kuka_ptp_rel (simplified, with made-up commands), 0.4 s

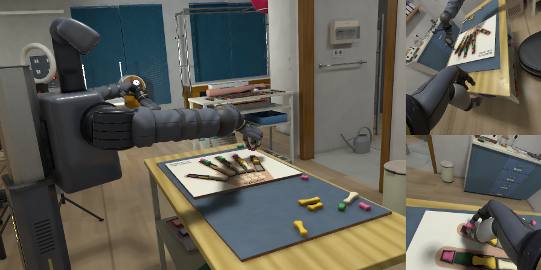R joints 83 9 -89 56 45 -67 103, 757 -43 70, 23 28 -93, 78 -63 1, 3, tips 16 33 124, 16 58 126, 7 44 63, -10 42 56, -22 42 51. L joints 97 70 -91 76 126 -83 -70, 520 411 162, 0 0 -100, -24 97 0, 20, tips 15 -23 125, 15 -71 126, 7 -44 74, -10 -41 66, -21 -39 60. Torso joints 549. Base. Camera -249 -1002 463, 59 77 -23, 78 -62 -8

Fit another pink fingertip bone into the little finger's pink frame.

R: PTP_REL {A1 -0.84, A2 -1.28, A3 0.29, A4 -2.30, A5 0.07, A6 2.03, A7 -1.64}
R: GRIP(0.0)
L: PTP_REL {A1 -0.06, A2 -0.01, A3 -0.01, A4 -0.14, A5 0.05, A6 -0.03, A7 -0.13}
L: GRIP(19.6)
